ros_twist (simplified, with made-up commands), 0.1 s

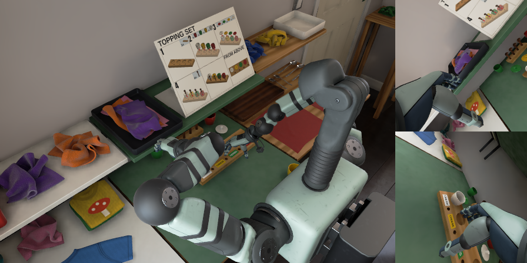R 466 -194 125, 0 1 -100, 83 55 0, 80, tips 13 -7 104, 18 86 105, 4 86 105, -11 86 102. L 452 157 389, 25 0 -97, -97 1 -25, 81, tips 12 8 104, 18 -86 105, 3 -87 105, -10 -87 103. Base. Camera -126 573 1165, 54 -49 -69, -68 -73 -1

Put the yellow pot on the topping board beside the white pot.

right_twist: {linear: {x: -0.138, y: -0.133, z: 0.001}, angular: {x: 0.02, y: 0.04, z: 0.11}}
right_gripper: {position: 0.080}
right_thumb: {thumb_x: 0.000, thumb_y: 0.000, thumb_z: 0.000}
right_index: {index_x: 0.000, index_y: 0.000, index_z: 0.000}
right_middle: {middle_x: 0.000, middle_y: 0.000, middle_z: 0.000}
right_ring: {ring_x: 0.000, ring_y: 0.000, ring_z: 0.000}
left_twist: {linear: {x: 0.000, y: 0.000, z: 0.000}, angular: {x: 0.00, y: 0.00, z: 0.00}}
left_gripper: {position: 0.081}
left_thumb: {thumb_x: 0.000, thumb_y: 0.000, thumb_z: 0.000}
left_index: {index_x: 0.000, index_y: 0.000, index_z: 0.000}
left_middle: {middle_x: 0.000, middle_y: 0.000, middle_z: 0.000}
left_ring: {ring_x: 0.000, ring_y: 0.000, ring_z: 0.000}
cmd_vel: {linear: {x: 0.000, y: 0.000}, angular: {z: 0.00}}
